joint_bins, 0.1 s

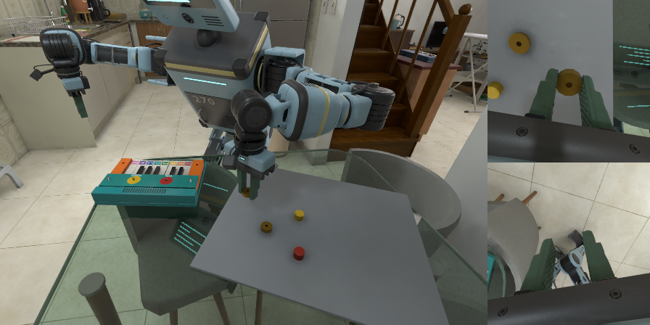R joints 138 74 -86 123 -78 101 78, 419 -351 136, -1 0 -100, -47 -88 0, 32. L joints 128 59 -87 110 -87 95 34, 499 305 84, 0 0 -100, -29 -96 0, 25. Torso joints 266. Base. Camera 940 481 479, -77 -33 -55, -41 91 2

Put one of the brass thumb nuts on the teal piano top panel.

128 128 128 128 128 128 128 74 127 115 129 124 128 128 137 41 128 128 128 128
